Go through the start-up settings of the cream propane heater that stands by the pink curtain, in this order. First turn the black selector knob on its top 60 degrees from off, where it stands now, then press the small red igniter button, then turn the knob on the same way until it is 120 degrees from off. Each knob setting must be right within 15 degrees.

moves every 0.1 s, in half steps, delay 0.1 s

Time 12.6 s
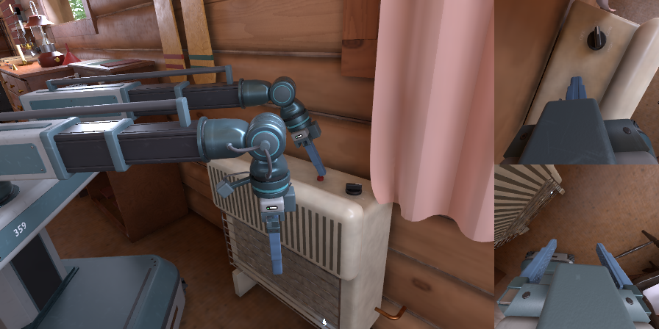C526 R503608368500600500495500400080e478545371 L540603437537592492468504405000e492545447

hold
L500494498500500498530
L502492489499498496500
L506492479497496494500
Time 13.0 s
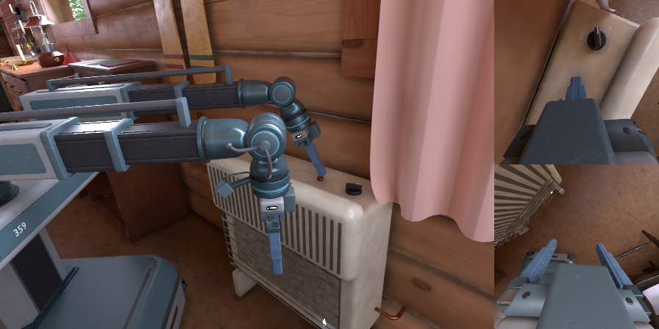C526 R503608368500600500495500400080e478545371 L540603437538592491468504405000e492545447

L512492465
L514496455500498498500
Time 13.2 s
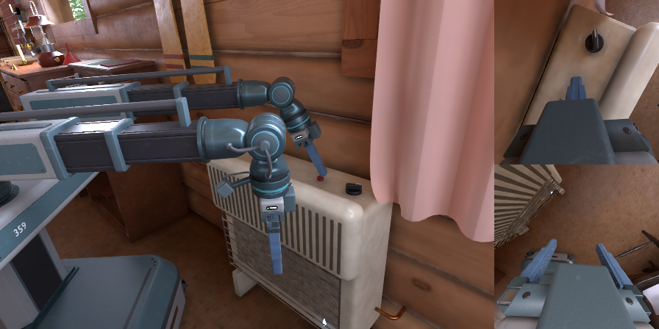C526 R503608368500600500495500400080e478545371 L541603434540591491470504405005e492545443

L518496452
L521496456
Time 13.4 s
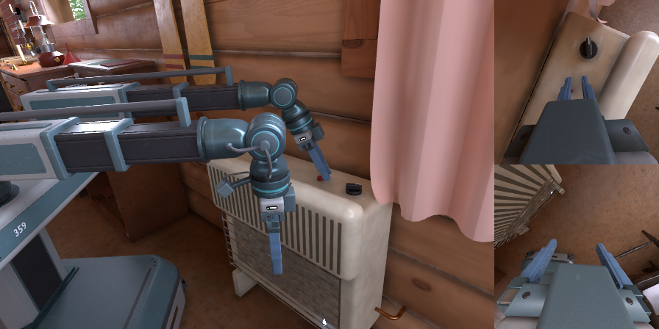C526 R503608368500600500495500400080e478545371 L543603430540591491470504405026e493545441

L522496466
L520496474
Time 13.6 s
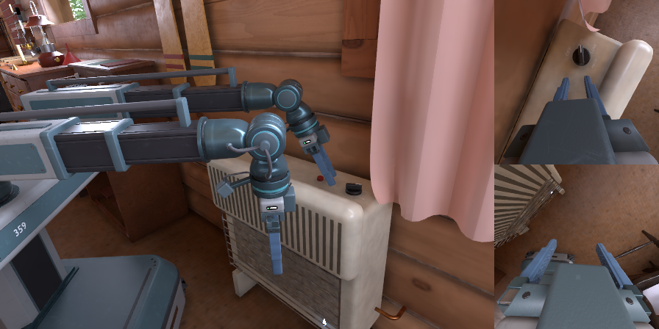C526 R503608368500600500495500400080e478545371 L545603425540591492471504404030e495545436

L510496486
hold
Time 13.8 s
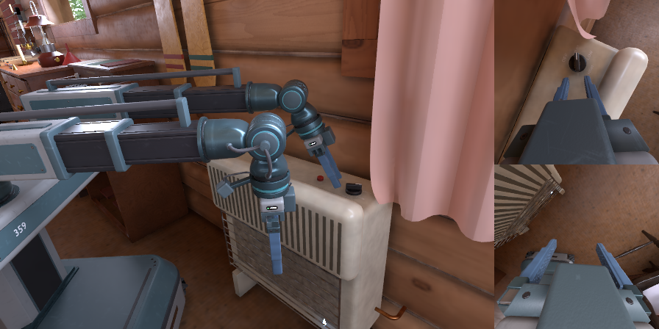C526 R503608368500600500495500400080e478545371 L548603422540591492471504404030e498545433

hold
hold
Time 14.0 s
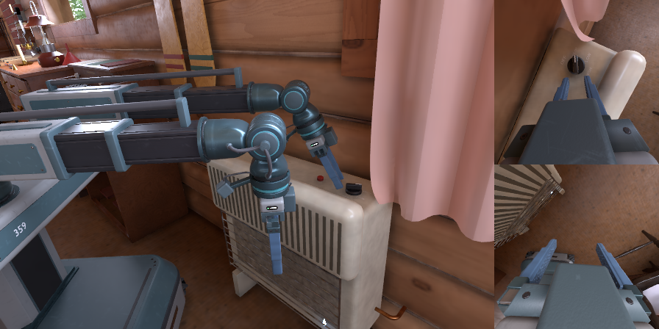C526 R503608368500600500495500400080e478545371 L548603421540591492471504404030e498545433

L502496500
L513500496501500504500
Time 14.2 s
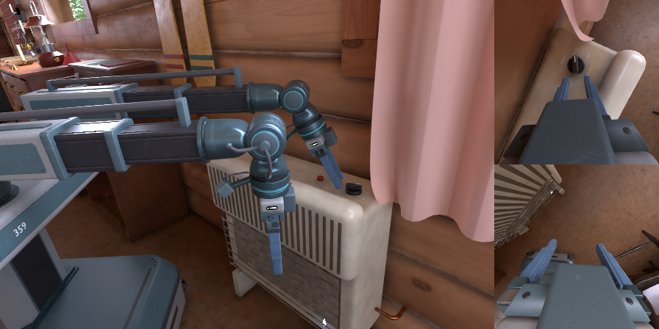C526 R503608368500600500495500400080e478545371 L548602421540591492471504404030e498545433

L525502494501500506500
L531502491501500506500
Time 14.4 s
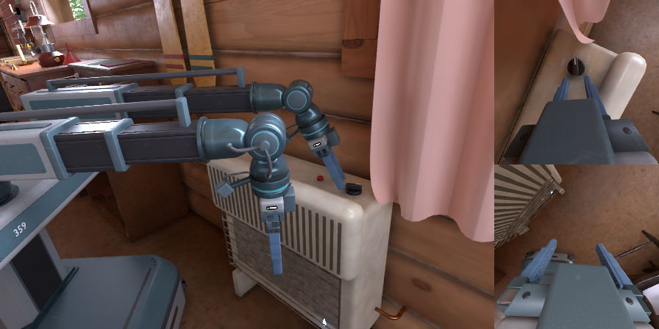C526 R503608368500600500495500400080e478545371 L550603421539592492471504404030e500545433

L529500491501500506470
L521500492
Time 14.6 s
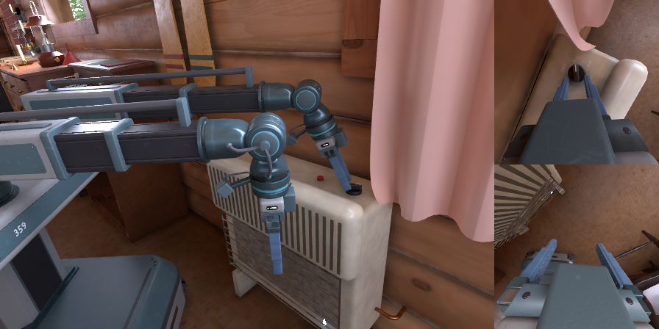C526 R503608368500600500495500400080e478545371 L554604420536593492471504405030e507545431

L513498496500500502500
L506496499
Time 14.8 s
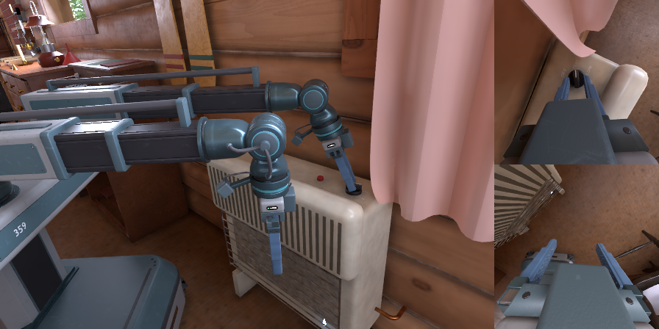C526 R503608368500600500495500400080e478545371 L555604419535593492470504405013e509545430

L502496500500502500500
L502496500502510500500
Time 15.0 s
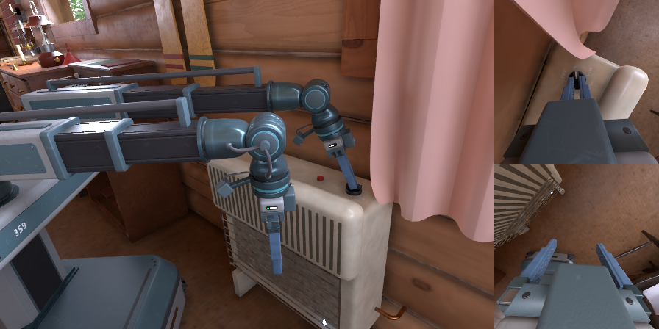C526 R503608368500600500495500400080e478545371 L555604419535593492470503405010e509545430

L502496500504522499500
L502496500506532499500
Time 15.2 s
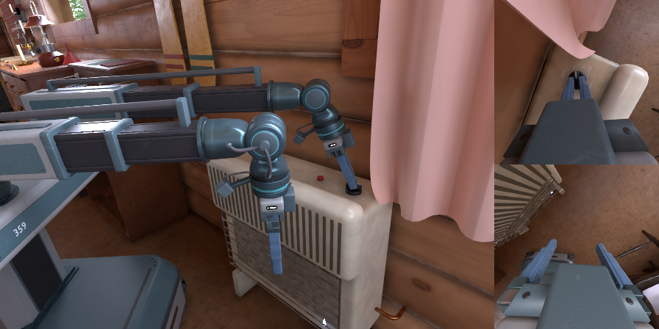C526 R503608368500600500495500400080e478545371 L555604419534593491463504407010e510545431

L502496500508538497500
L502496500510540496500
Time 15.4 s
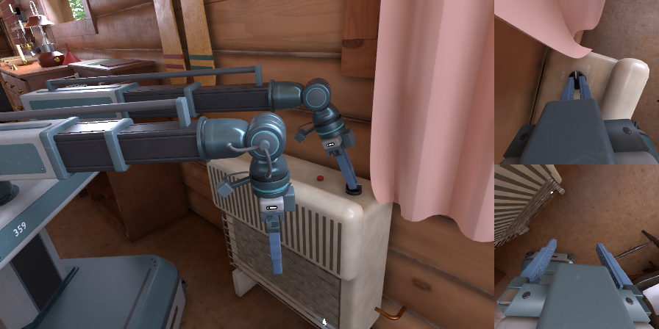C526 R503608368500600500495500400080e478545371 L555604419533593488451506413010e511545433

L502496500509540494500
L502496500509540494500
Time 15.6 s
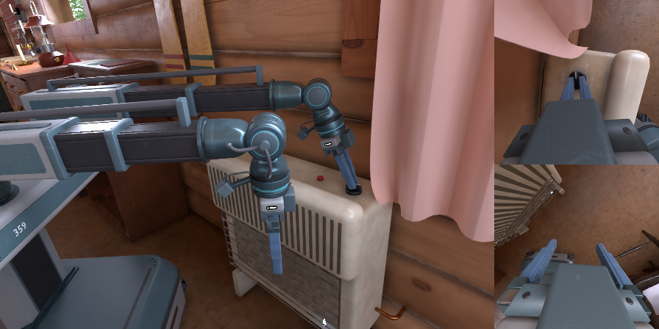C526 R503608368500600500495500400080e478545371 L555604419533594486442508419010e511545434

L502496500509540494500
L502496500509540494500
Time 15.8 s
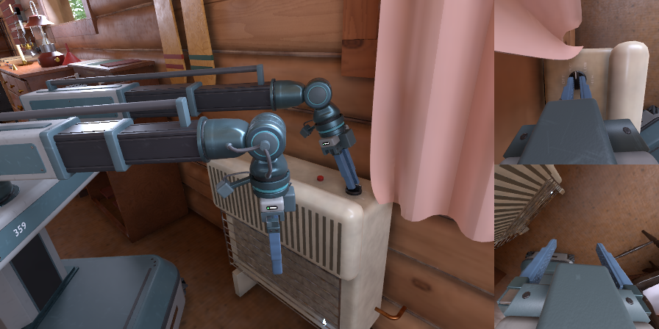C526 R503608368500600500495500400080e478545371 L556604419531594483429511431011e512545435

L502496500509540494500
L502496500507540495500
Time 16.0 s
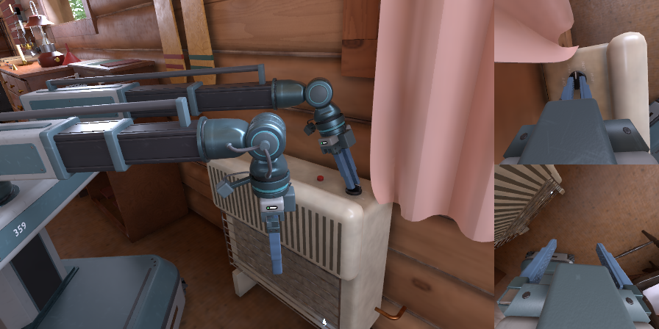C526 R503608368500600500495500400080e478545371 L556604419530594482422513439011e512545436

L502496500507540493500
L502496500507540493500
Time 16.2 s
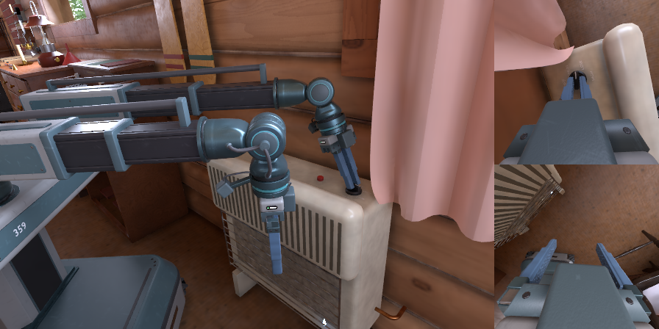C526 R503608368500600500495500400080e478545371 L556604419528594479414515452011e513545437

L502496500507538493500
L502496500507534493500
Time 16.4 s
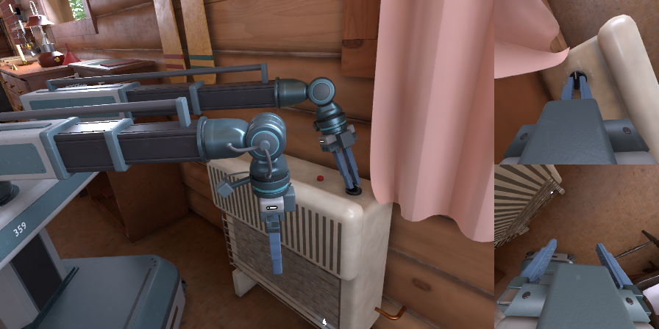C526 R503608368500600500495500400080e478545371 L556604419527594477408518465011e514545438

L502496500505526493500
L502496502503514495500
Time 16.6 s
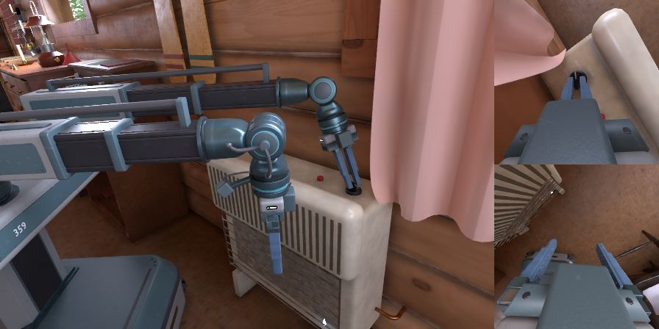C526 R503608368500600500495500400080e478545371 L556604419526594476405520476011e515545439

hold
hold
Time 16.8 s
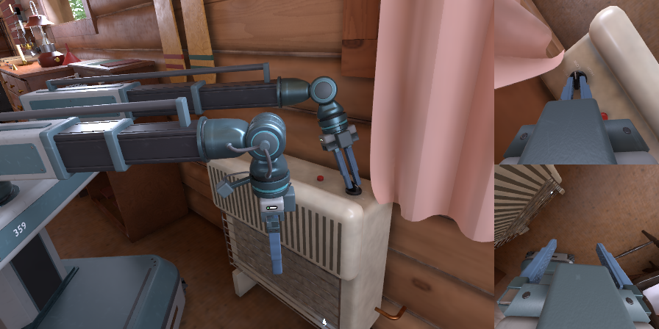C526 R503608368500600500495500400080e478545371 L556604419525594475404520479011e515545440

L502496502502502498524
L501496504
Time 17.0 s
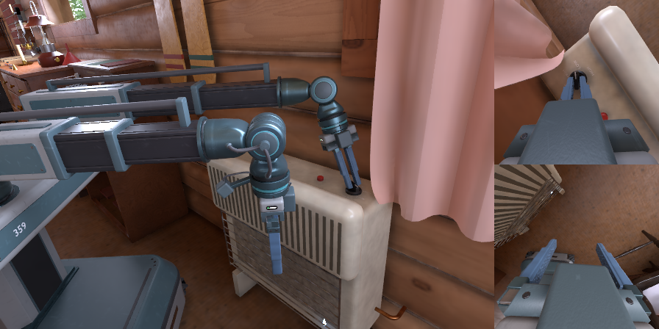C526 R503608368500600500495500400080e478545371 L556604419525594475404520480011e515545440

L501496506501500496500
L499492508501498492500
